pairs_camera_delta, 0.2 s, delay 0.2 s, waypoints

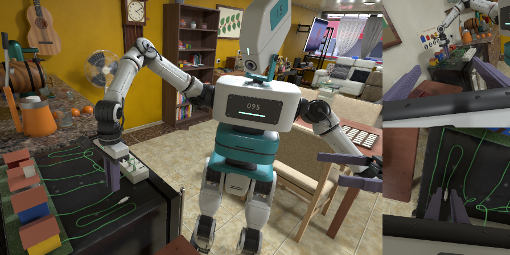R -261 191 706, -9 91 40, -75 -33 58, 21. L 363 103 545, -98 -9 20, 21 -26 94, 128. Base. Camera 590, 7 -90 -42

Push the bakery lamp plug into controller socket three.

R: position x=-1 y=+14 z=+18 rotation rx=-0.1 ry=+0.0 rz=+0.0 | L: position x=+0 y=+1 z=-1 | base forward=+0 left=+0 turn_left=+0.0
